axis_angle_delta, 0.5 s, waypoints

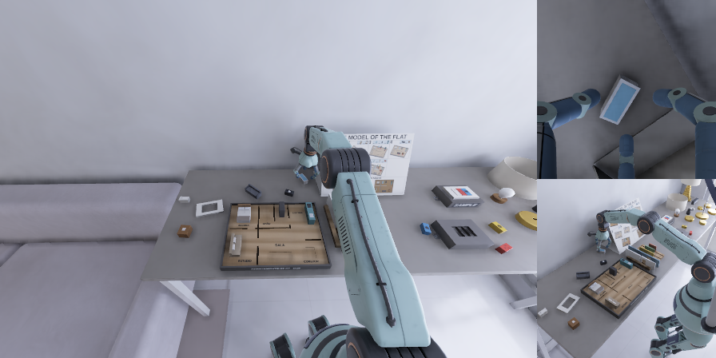R 646 -254 49, 11 -4 -99, 5 -100 5, 66, tips 0 -41 146, 35 21 146, -35 21 146. Base. Camera 50 181 692, 67 -26 -69, -36 -93 0

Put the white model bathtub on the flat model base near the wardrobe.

position: -0.1 0.1 -2.7; gripper: 4.9; thumb: 0.0 1.0 0.0; index: -0.6 -0.3 0.0; middle: 0.7 -0.5 0.0
base: 0.0 0.0 0.0
